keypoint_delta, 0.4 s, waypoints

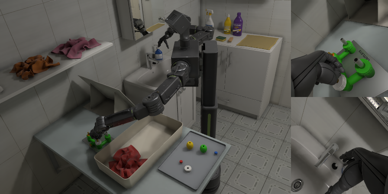R 65 832 2024, 0 100 0, -81 0 59, 81, tips 13 -10 103, 18 89 104, 3 90 105, -11 90 102, -24 88 86. L -390 974 1054, -1 100 1, 76 2 -65, 0, tips 13 -50 95, 20 -48 103, 5 -55 104, -9 -36 47, -18 -35 42. Base. Camera 1038, -6 55 83, 99 11 0

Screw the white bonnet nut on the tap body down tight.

R500500500499500500499500500t500500500 L499502496513500494495501500t500524507i501490502m500497500r500501504l500501505 B500500500
